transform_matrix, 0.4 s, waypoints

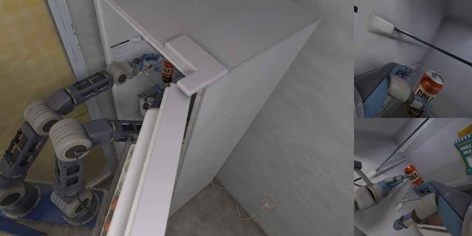R 653 -368 435, 69 71 -11, 72 -70 0, 81, tips 12 -7 104, 18 86 105, 3 87 105, -10 87 103. L 796 -394 477, 20 -94 -27, -98 -21 0, 81, tips 13 8 104, 17 -86 105, 3 -86 105, -11 -86 102. Camera -19 -483 1230, 57 -3 -82, 9 -99 10
right matrix: 0.076 0.715 0.695 0.653 0.078 -0.699 0.711 -0.368 0.994 0.000 -0.109 0.435; gripper: 0.081; thumb: 0.012 -0.007 0.104; index: 0.018 0.086 0.105; middle: 0.003 0.087 0.105; ring: -0.010 0.087 0.103
left matrix: 0.055 -0.977 0.204 0.796 -0.260 -0.212 -0.942 -0.394 0.964 -0.002 -0.266 0.477; gripper: 0.081; thumb: 0.013 0.008 0.104; index: 0.017 -0.086 0.105; middle: 0.003 -0.086 0.105; ring: -0.011 -0.086 0.102

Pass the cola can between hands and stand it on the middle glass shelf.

right thumb: 0.012 -0.008 0.104; index: 0.018 0.087 0.105
left matrix: 0.056 -0.978 0.200 0.738 -0.262 -0.208 -0.942 -0.342 0.963 0.000 -0.268 0.476; gripper: 0.080; ring: -0.010 -0.086 0.102
